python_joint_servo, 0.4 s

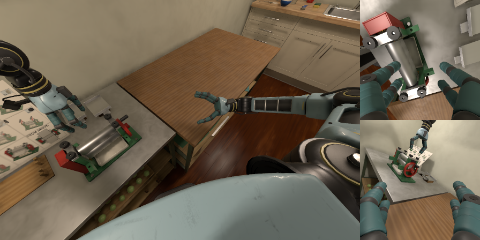R joints 79 80 -119 98 -164 -62 -73, 420 -229 135, 26 97 -1, 86 -23 45, 112, tips 18 -65 131, 19 65 131, -19 65 131, -19 -65 131. L joints 113 54 -106 103 -76 90 54, 471 235 213, 0 0 -100, 99 12 0, 65, tips 18 41 131, 19 -41 131, -19 -41 131, -19 41 131. Torso joints 714. Base. Head -20 56. Camera 120 -25 562, 52 -19 -83, -34 -94 0
right.servo_j([1.374, 1.401, -2.083, 1.716, -2.867, -1.087, -1.267])
right.gripper.move(0.112)
right.move_thumb(0.018, -0.065, 0.131)
right.move_index(0.019, 0.065, 0.131)
right.move_middle(-0.019, 0.065, 0.131)
right.move_ring(-0.019, -0.065, 0.131)
left.servo_j([1.975, 0.941, -1.845, 1.800, -1.330, 1.569, 0.943])
left.gripper.move(0.065)
left.move_thumb(0.018, 0.041, 0.131)
left.move_index(0.019, -0.041, 0.131)
left.move_middle(-0.019, -0.041, 0.131)
left.move_ring(-0.019, 0.041, 0.131)
torso.move(0.714)
base.move(0.000, 0.000, 0.000)
head.move(-0.350, 0.979)

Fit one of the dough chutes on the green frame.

right.servo_j([1.374, 1.401, -2.083, 1.716, -2.867, -1.086, -1.266])
left.servo_j([1.975, 0.943, -1.845, 1.801, -1.331, 1.568, 0.942])
left.gripper.move(0.066)
base.move(-0.003, 0.020, -0.223)
head.move(-0.348, 0.979)
